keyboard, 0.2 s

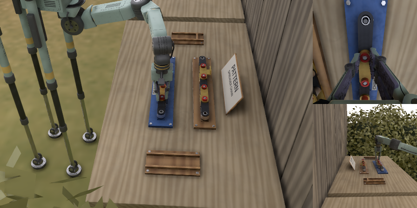R 18 1054 1190, 1 100 -1, -100 1 5, 21. Base. Camera 1125, 0 68 73, 100 1 0

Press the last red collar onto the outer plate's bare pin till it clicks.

> f1 x10
